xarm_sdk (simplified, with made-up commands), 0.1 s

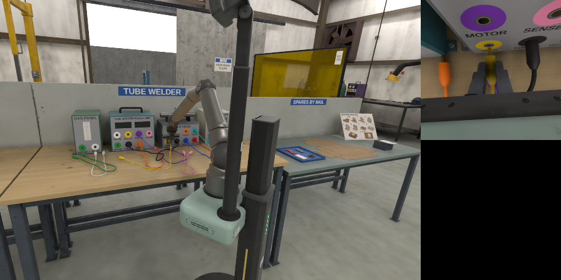R 628 -346 55, 46 -35 -81, -60 -80 0, 14. Base. Camera -348 832 530, 46 -84 -28, -87 -49 5
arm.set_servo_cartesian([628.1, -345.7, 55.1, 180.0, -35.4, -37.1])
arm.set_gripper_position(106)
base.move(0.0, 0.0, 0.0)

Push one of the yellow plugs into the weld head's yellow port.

arm.set_servo_cartesian([629.5, -346.1, 55.1, 180.0, -35.4, -37.1])
arm.set_gripper_position(0)
